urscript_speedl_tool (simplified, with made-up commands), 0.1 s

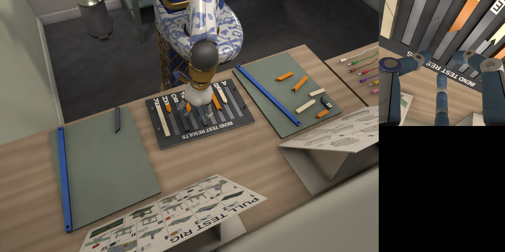R 40 671 443, -4 100 -2, 94 4 33, 38, tips 0 -27 146, 23 14 147, -23 13 146. Base. Camera 751, 2 87 50, 100 -3 0

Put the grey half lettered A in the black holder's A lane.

speedl(in_tool([-0.050, 0.252, -0.009, 0.01, -0.01, -0.07]), a=5)
rq_move(187)
set_thumb([0.000, 0.000, 0.000])
set_index([0.000, 0.000, 0.000])
set_middle([0.000, 0.000, 0.000])
set_base([0.000, 0.000, 0.00])
